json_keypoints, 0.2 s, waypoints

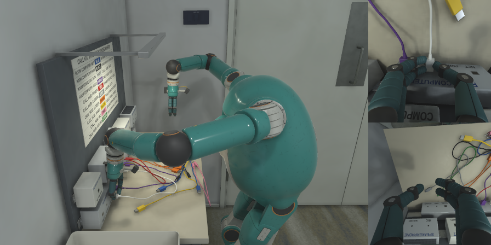R 360 -313 183, 4 0 -100, 0 100 0, 23, tips 0 -20 146, 12 19 146, -12 19 147. L 555 196 47, 12 -3 -99, 1 100 -3, 10, tips 0 14 144, 12 -13 146, -12 -13 146. Base. Camera 284 1058 682, 1 -93 -38, -100 -1 -1
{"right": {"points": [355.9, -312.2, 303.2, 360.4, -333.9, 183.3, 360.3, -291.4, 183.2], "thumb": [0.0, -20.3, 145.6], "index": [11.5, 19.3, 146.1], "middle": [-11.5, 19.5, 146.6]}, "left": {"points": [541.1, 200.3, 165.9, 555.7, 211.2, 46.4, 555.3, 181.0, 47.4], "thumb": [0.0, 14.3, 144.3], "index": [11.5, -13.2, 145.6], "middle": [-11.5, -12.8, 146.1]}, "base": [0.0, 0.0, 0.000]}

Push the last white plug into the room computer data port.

{"right": {"points": [356.7, -313.5, 302.9, 361.7, -334.2, 183.0, 361.6, -291.8, 183.1], "thumb": [0.0, -19.6, 145.0], "index": [11.5, 19.4, 146.1], "middle": [-11.5, 19.4, 146.6]}, "left": {"points": [538.9, 200.3, 165.9, 554.0, 206.0, 46.5, 553.8, 186.0, 47.2], "thumb": [0.0, -17.8, 124.9], "index": [11.5, 12.1, 132.3], "middle": [-11.5, 14.6, 131.7]}, "base": [-0.1, 0.1, 0.000]}
